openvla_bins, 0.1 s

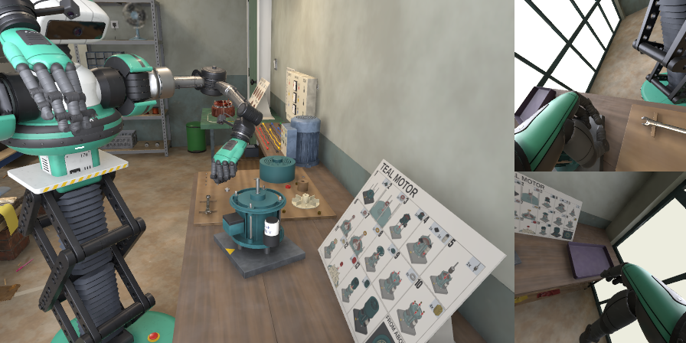R -312 -87 557, 0 94 35, 80 21 -56, 96, tips 15 -12 123, 21 106 124, 4 106 125, -13 107 122, -28 104 102. L -99 35 1050, -1 93 36, 60 -28 75, 1, tips 18 -35 106, 18 -57 108, 7 -45 65, -10 -42 57, -22 -41 52. Base. Camera 539, 0 -94 -35

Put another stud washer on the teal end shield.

128 128 128 128 128 128 255 128 128 128 128 128 128 128 128 128 128 128 128 128 128 128 134 129 112 129 123 126 0 128 128 128 128 128 128 128 128 128 128 128 128 128 128 128 128 128 128
